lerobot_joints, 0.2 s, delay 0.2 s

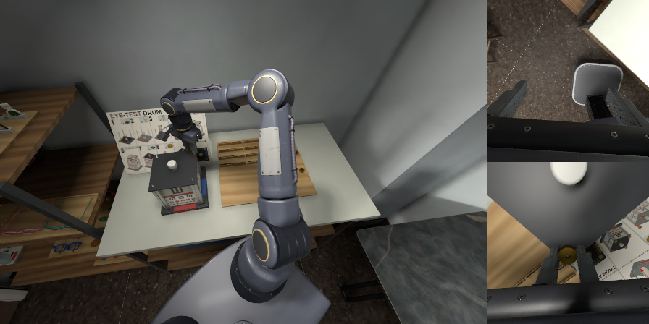R joints 20 41 35 81 -44 73 -83, 540 -229 1043, 0 0 -100, 95 32 0, 23. L joints 5 9 -1 90 -20 79 -2, 423 331 1174, 0 0 -100, 0 -100 0, 110. Torso joints 596. Base. Head -42 52. Camera 28 -50 1602, 46 -41 -79, -67 -74 0
{"right_j1.pos": 19.9, "right_j2.pos": 41.3, "right_j3.pos": 35.0, "right_j4.pos": 81.2, "right_j5.pos": -44.4, "right_j6.pos": 72.8, "right_j7.pos": -83.0, "right_grip.pos": 21, "left_j1.pos": 4.5, "left_j2.pos": 9.5, "left_j3.pos": -1.2, "left_j4.pos": 90.2, "left_j5.pos": -20.1, "left_j6.pos": 78.9, "left_j7.pos": -2.1, "left_grip.pos": 100, "t1.pos": 595.5, "forward.pos": 0.0, "left.pos": 0.0, "turn_left.pos": 0.0, "pan.pos": -42.2, "tilt.pos": 52.0}

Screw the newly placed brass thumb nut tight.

{"right_j1.pos": 14.1, "right_j2.pos": 39.1, "right_j3.pos": 24.9, "right_j4.pos": 81.2, "right_j5.pos": -38.0, "right_j6.pos": 69.5, "right_j7.pos": -31.0, "right_grip.pos": 13, "left_j1.pos": 4.5, "left_j2.pos": 9.5, "left_j3.pos": -1.2, "left_j4.pos": 90.2, "left_j5.pos": -20.1, "left_j6.pos": 79.0, "left_j7.pos": -2.1, "left_grip.pos": 100, "t1.pos": 595.3, "forward.pos": 0.0, "left.pos": 0.0, "turn_left.pos": 0.0, "pan.pos": -42.2, "tilt.pos": 52.0}
